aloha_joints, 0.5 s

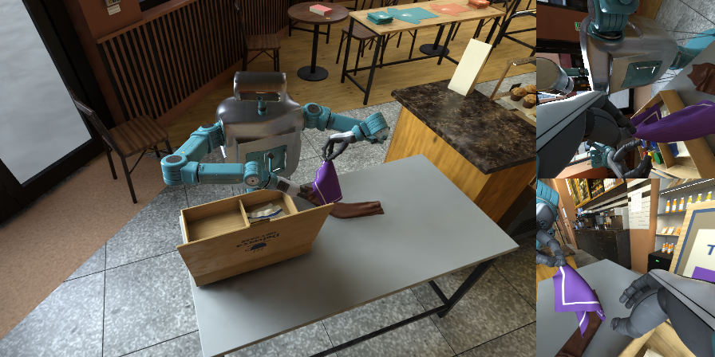R joints 120 37 -97 111 105 -33 57, 472 36 252, -37 61 -71, 86 52 0, 29, tips 15 25 124, 21 69 125, 4 69 125. L joints 87 55 -35 108 137 -92 -97, 418 177 320, 36 -61 -71, 86 51 0, 0, tips 10 -48 122, 21 -47 125, 4 -53 126. Torso joints 196. Base. Camera 1252 -334 1162, -68 21 -70, 31 95 -2
[1.514, 0.967, -0.614, 1.886, 2.394, -1.610, -1.701, 0.00, 0.010, -0.048, 0.122, 0.021, -0.047, 0.125, 0.004, -0.053, 0.126, 2.091, 0.654, -1.695, 1.943, 1.837, -0.571, 0.987, 0.31, 0.015, 0.025, 0.124, 0.021, 0.069, 0.125, 0.004, 0.069, 0.125, 0.196, 0.000, 0.000, 0.000]

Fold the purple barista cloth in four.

[1.511, 0.969, -0.613, 1.886, 2.396, -1.610, -1.704, 0.00, 0.018, -0.066, 0.114, 0.019, -0.033, 0.118, 0.005, -0.042, 0.121, 2.092, 0.651, -1.695, 1.942, 1.836, -0.571, 0.989, 0.31, 0.015, 0.024, 0.124, 0.021, 0.069, 0.125, 0.004, 0.068, 0.125, 0.196, 0.000, 0.083, 0.004]
